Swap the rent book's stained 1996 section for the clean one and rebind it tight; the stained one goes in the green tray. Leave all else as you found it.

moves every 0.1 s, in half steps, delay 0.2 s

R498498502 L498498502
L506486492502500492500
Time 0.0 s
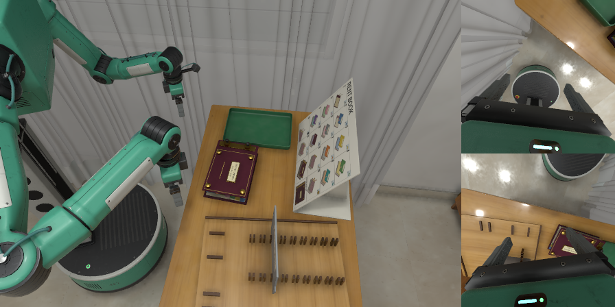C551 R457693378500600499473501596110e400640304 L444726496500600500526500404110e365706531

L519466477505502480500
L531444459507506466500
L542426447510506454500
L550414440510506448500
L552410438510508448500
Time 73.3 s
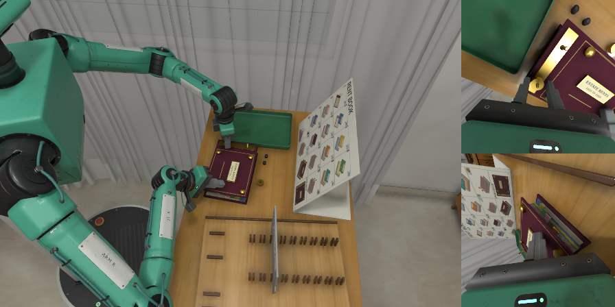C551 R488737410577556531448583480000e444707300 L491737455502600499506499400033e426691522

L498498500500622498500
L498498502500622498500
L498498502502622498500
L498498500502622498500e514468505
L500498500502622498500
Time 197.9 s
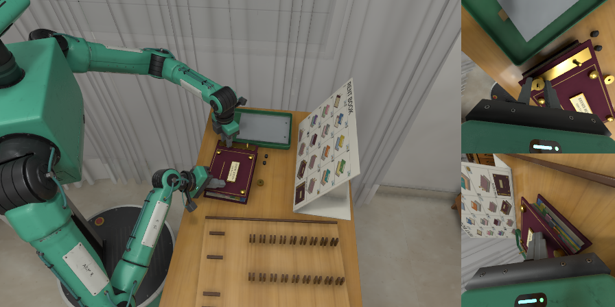C551 R489737409577555531449583479000e415731308 L491738455502600500547499412025e426693521

L498498500504624500500e516464511
L498498500502622500500
L498498500502624500500
L498498500504622498500
L498498500504624498500e512468504
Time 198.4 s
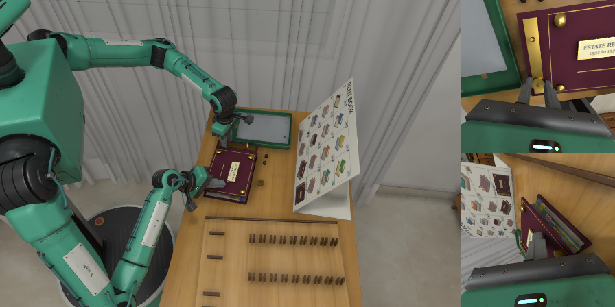C551 R489737409577555531449583479000e415731308 L491738455502600499441500419024e429685525

L498498500502624498500
L498498500502622500500
L498498500502622500500
L498498500502624500500e510474500
L498498500502624498500
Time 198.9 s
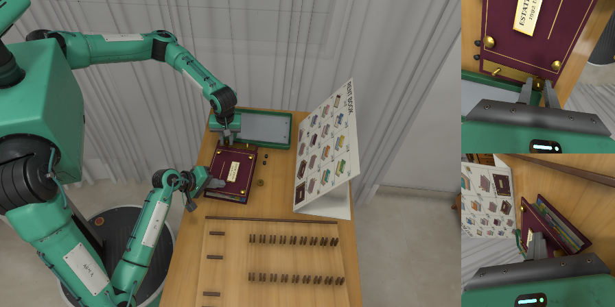C551 R489737409577555531449583479000e415731308 L491738455502600500402502518023e431677527

L498498500502624498500
L498498500502624498500
L498498500502624500500e510474498
L498498500502614500500
L498498502502572500500
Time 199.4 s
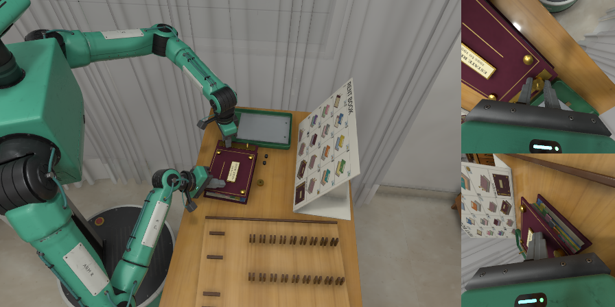C551 R489737409577555531449583479000e415731308 L491738455502600499475501597023e432672527

L498498502502528500500
hold
hold
L498498502502524500500
L498498502502542500500
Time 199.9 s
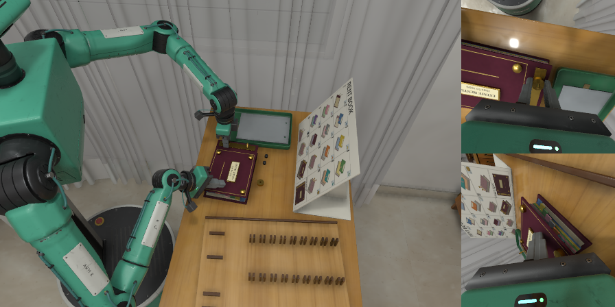C551 R489737409577555531449583479000e415731308 L491738455502600499518500598023e433668527

L498498502502532500500
L498498502502514500500
hold
hold
L498498502502458500510
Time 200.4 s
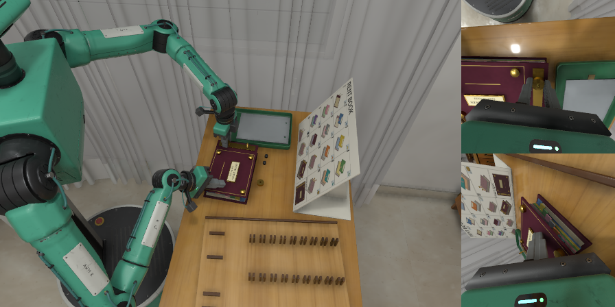C551 R489737409577555531449583479000e415731308 L491738455502600499538500592023e433668527

L498498502500418500500
L498498500500400498500e498512498
L500498500500400500500
L500498500500400500500
L498498500498406500467
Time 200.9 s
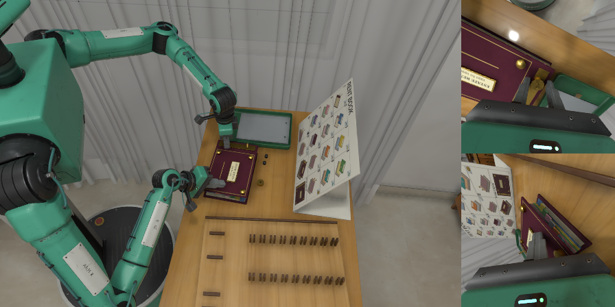C551 R489737409577555531449583479000e415731308 L491738455502600500483501599033e433670528

L498498500500440500500
L498498500500478500500
hold
L498498500500508500500
L498498500500550500500
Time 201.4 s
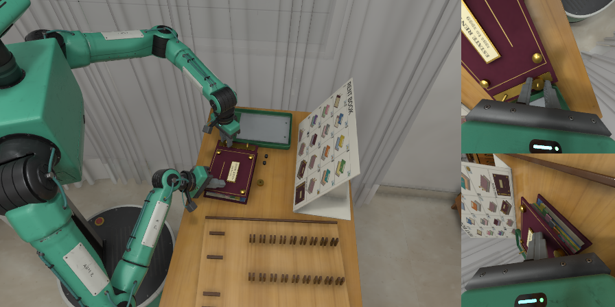C551 R489737409577555531449583479000e415731308 L491738455502600500435501576024e432673527

L498498502502594500500e508476500
L500498502502616500500
L500498502502614500500
L500498502502574498500
hold
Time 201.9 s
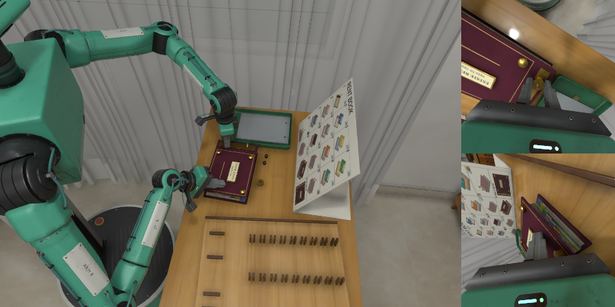C551 R489737409577555531449583479000e415731308 L491738455502600500495500600023e433669527

hold
hold
L500498502502524500500
L500498502502544500500
L500498502502534500500
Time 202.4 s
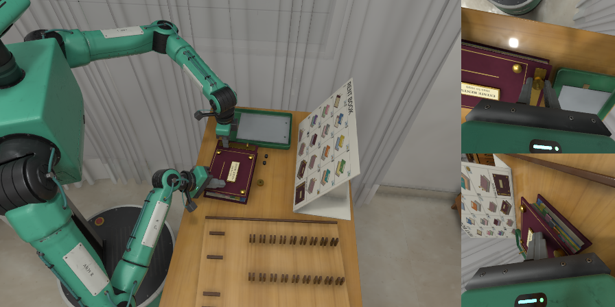C551 R489737409577555531449583479000e415731308 L491738455502600500519500598023e433668527

hold
hold
L498498502500456500510
L498498502500412500500e498510498
L498498500500392500500
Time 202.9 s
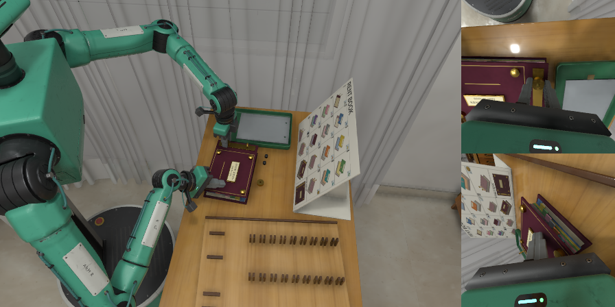C551 R489737409577555531449583479000e415731308 L491738455502600500535500594024e434668527

L500500498500390498500
L498500498498392498500
L498498500498390500500e496518498
L498498500498390500500
L498500500498392500500
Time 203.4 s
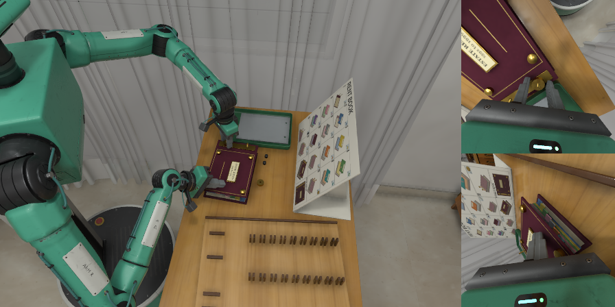C551 R489737409577555531449583479000e415731308 L491738455502600500441502581033e432672527

L498500498498392500500
L498500500500398500467
L498498500500434500500
hold
hold
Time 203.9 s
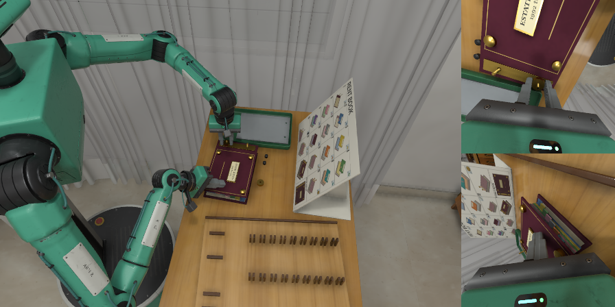C551 R489737409577555531449583479000e415731308 L491738455502600500400502500025e431678526

L498498500500508500500e504490500
L498498500500550500500
L498498500502596500500
L498498500502618500500
L498498500502622500500
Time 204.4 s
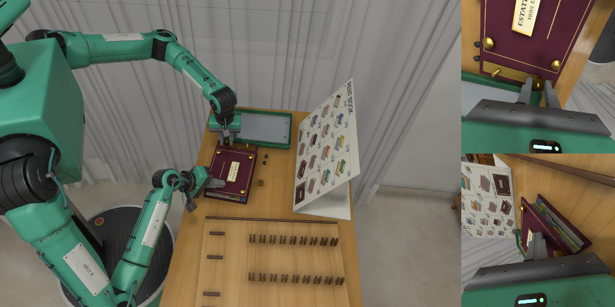C551 R489737409577555531449583479000e415731308 L491738455502600500402502520024e431677527

L498498500502624500500e510472500
L498498500502626500500
L498498500502626500500
L498498500502618500500
L498498502500576500500
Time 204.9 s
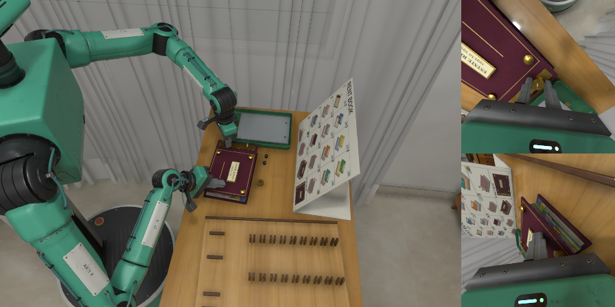C551 R489737409577555531449583479000e415731308 L491738455502600500474500596025e433670527

L498498502500532500500
hold
hold
L500498502500502500510
hold
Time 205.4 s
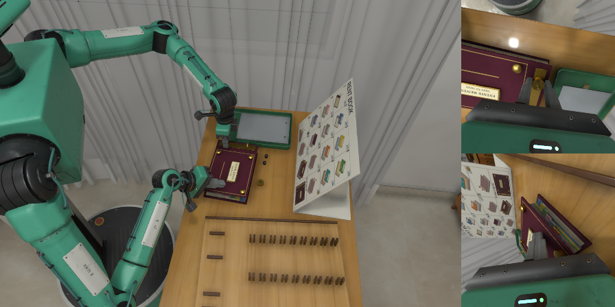C551 R489737409577555531449583479000e415731308 L491738455502600500517500598025e433668528

hold
L498498498
L498498498500496500500
L498494500500480500500
L498488500500460500500
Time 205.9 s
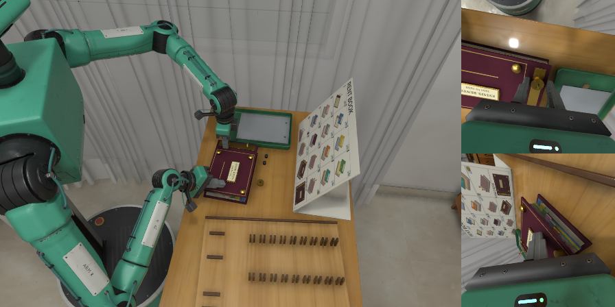C551 R489737409577555531449583479000e415731308 L491738455502600500518500598035e433668528

L498480500500432500500
L498474500500412500500e500498500
L500472500498404500500e500496502
L500474500498406500500
L498480500500426500500
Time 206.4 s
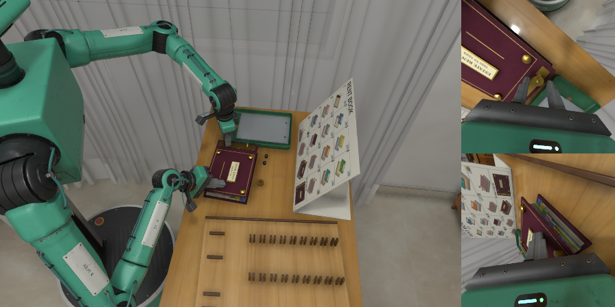C551 R489737409577555531449583479000e415731308 L491733455502600500464501593035e433669528

L498486498500448500500
L506492488500458500500
L517496477500458500500
L527498463500444500500
L536498451498426500500
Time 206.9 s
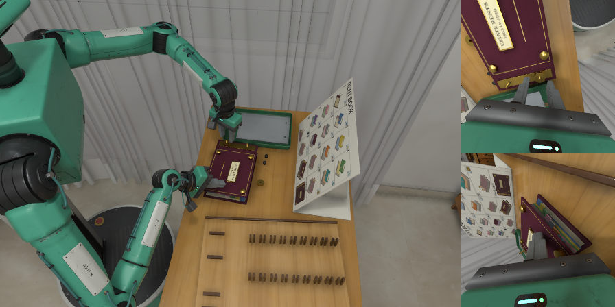C551 R489737409577555531449583479000e415731308 L492730454502600500419502558035e433669527

L544498440498412500500
L548498436498402500503e537512423
L550498434500396498500e535508419
L550498434500396498500e533506415
L548500432498396498500
